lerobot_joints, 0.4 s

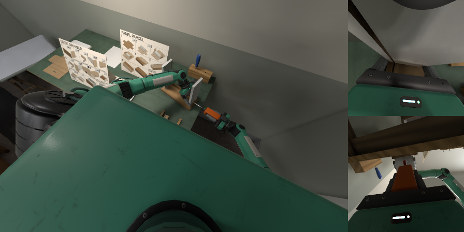R joints 19 22 -47 66 137 -50 63, 547 -19 46, 20 98 -5, -98 20 0, 42. L joints 38 30 -56 71 90 -67 -82, 589 130 46, -12 -63 -76, -98 20 0, 90. Torso joints 785. Base. Head 28 65. Camera 109 30 774, 37 20 -91, 48 -88 0
{"right_j1.pos": 19.3, "right_j2.pos": 21.8, "right_j3.pos": -46.7, "right_j4.pos": 66.2, "right_j5.pos": 136.9, "right_j6.pos": -50.3, "right_j7.pos": 62.8, "right_grip.pos": 38, "left_j1.pos": 38.4, "left_j2.pos": 30.5, "left_j3.pos": -56.4, "left_j4.pos": 71.4, "left_j5.pos": 89.5, "left_j6.pos": -67.5, "left_j7.pos": -81.9, "left_grip.pos": 82, "t1.pos": 785.2, "forward.pos": 0.0, "left.pos": 0.0, "turn_left.pos": 0.0, "pan.pos": 28.4, "tilt.pos": 64.7}

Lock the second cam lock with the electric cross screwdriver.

{"right_j1.pos": 18.0, "right_j2.pos": 25.2, "right_j3.pos": -45.7, "right_j4.pos": 68.7, "right_j5.pos": 137.0, "right_j6.pos": -51.4, "right_j7.pos": 63.8, "right_grip.pos": 29, "left_j1.pos": 38.2, "left_j2.pos": 30.4, "left_j3.pos": -56.6, "left_j4.pos": 72.1, "left_j5.pos": 89.2, "left_j6.pos": -67.1, "left_j7.pos": -81.2, "left_grip.pos": 98, "t1.pos": 785.1, "forward.pos": -0.1, "left.pos": -0.2, "turn_left.pos": 0.0, "pan.pos": 28.5, "tilt.pos": 64.6}
